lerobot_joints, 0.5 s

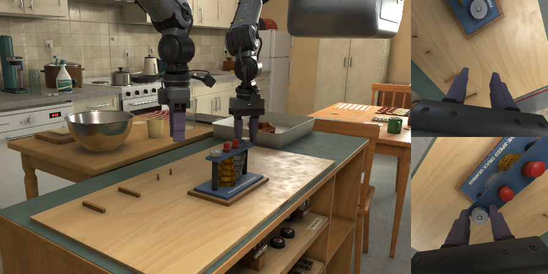R joints 94 12 -130 123 -54 -17 -130, 283 -85 145, 0 0 -100, 59 81 0, 37. L joints 101 34 -126 126 -60 -10 -135, 341 168 198, 0 0 -100, -75 66 0, 40. Torso joints 771. Base. Camera -235 882 425, 55 -80 -25, -82 -57 1
{"right_j1.pos": 94.3, "right_j2.pos": 12.2, "right_j3.pos": -130.3, "right_j4.pos": 123.3, "right_j5.pos": -53.9, "right_j6.pos": -16.7, "right_j7.pos": -129.9, "right_grip.pos": 39, "left_j1.pos": 100.7, "left_j2.pos": 33.6, "left_j3.pos": -126.5, "left_j4.pos": 125.9, "left_j5.pos": -59.8, "left_j6.pos": -9.7, "left_j7.pos": -134.8, "left_grip.pos": 43, "t1.pos": 770.9, "forward.pos": 0.0, "left.pos": 0.0, "turn_left.pos": 0.0}

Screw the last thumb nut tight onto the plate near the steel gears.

{"right_j1.pos": 95.2, "right_j2.pos": 11.5, "right_j3.pos": -131.3, "right_j4.pos": 123.4, "right_j5.pos": -52.7, "right_j6.pos": -16.4, "right_j7.pos": -140.6, "right_grip.pos": 17, "left_j1.pos": 100.6, "left_j2.pos": 33.6, "left_j3.pos": -126.5, "left_j4.pos": 125.9, "left_j5.pos": -59.8, "left_j6.pos": -9.7, "left_j7.pos": -134.8, "left_grip.pos": 43, "t1.pos": 771.1, "forward.pos": 0.1, "left.pos": 0.1, "turn_left.pos": 0.0}
